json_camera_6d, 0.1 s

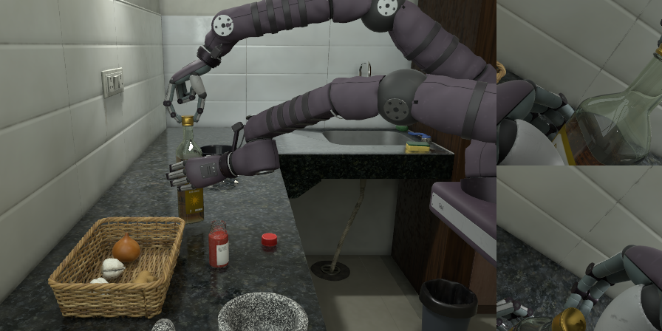R -156 -126 1094, 0 96 28, -100 -2 7, 24, tips 14 23 139, 24 63 140, 6 62 140, -9 33 63, -22 32 57. L -160 14 1134, -42 15 90, 89 -13 44, 55, tips 16 -7 140, 21 -77 140, 4 -77 140, -12 -77 136, -28 -73 120. Camera 467, 0 -96 -27
{"right": {"position": [-0.156, -0.126, 1.094], "rotation": [-0.072, 0.277, -0.958, -0.997, -0.019, 0.069], "gripper": 0.024, "thumb": [0.014, 0.023, 0.139], "index": [0.024, 0.063, 0.140], "middle": [0.006, 0.062, 0.140], "ring": [-0.009, 0.033, 0.063], "little": [-0.022, 0.032, 0.057]}, "left": {"position": [-0.160, 0.014, 1.134], "rotation": [-0.181, -0.981, 0.074, 0.890, -0.131, 0.437], "gripper": 0.055, "thumb": [0.016, -0.007, 0.140], "index": [0.021, -0.077, 0.140], "middle": [0.004, -0.077, 0.140], "ring": [-0.012, -0.077, 0.136], "little": [-0.028, -0.073, 0.120]}}

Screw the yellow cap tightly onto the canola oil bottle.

{"right": {"position": [-0.156, -0.125, 1.093], "rotation": [-0.246, 0.268, -0.931, -0.969, -0.065, 0.237], "gripper": 0.009, "thumb": [0.018, 0.047, 0.132], "index": [0.022, 0.050, 0.136], "middle": [0.006, 0.053, 0.136], "ring": [-0.009, 0.034, 0.061], "little": [-0.022, 0.033, 0.054]}, "left": {"position": [-0.160, 0.018, 1.134], "rotation": [-0.186, -0.980, 0.076, 0.889, -0.135, 0.438], "gripper": 0.040, "thumb": [0.014, -0.043, 0.132], "index": [0.020, -0.056, 0.135], "middle": [0.004, -0.065, 0.138], "ring": [-0.012, -0.072, 0.135], "little": [-0.028, -0.073, 0.120]}}
